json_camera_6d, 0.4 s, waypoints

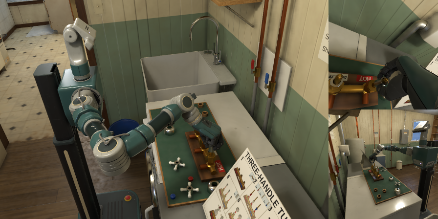R 187 143 1122, 10 84 54, 95 8 -31, 14, tips 15 32 124, 24 60 125, 6 61 125, -10 43 56, -22 42 51. Base. Camera 903, -6 -83 -55
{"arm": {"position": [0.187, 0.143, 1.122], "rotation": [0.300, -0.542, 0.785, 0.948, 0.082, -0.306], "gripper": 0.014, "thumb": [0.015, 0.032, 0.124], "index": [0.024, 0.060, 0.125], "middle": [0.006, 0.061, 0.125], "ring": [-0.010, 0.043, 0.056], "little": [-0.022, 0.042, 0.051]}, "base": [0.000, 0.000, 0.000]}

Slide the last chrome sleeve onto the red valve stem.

{"arm": {"position": [0.189, 0.160, 1.135], "rotation": [0.300, -0.543, 0.784, 0.948, 0.081, -0.306], "gripper": 0.000, "thumb": [0.016, 0.044, 0.120], "index": [0.022, 0.052, 0.123], "middle": [0.006, 0.055, 0.123], "ring": [-0.011, 0.042, 0.056], "little": [-0.022, 0.042, 0.051]}, "base": [0.000, 0.000, 0.000]}
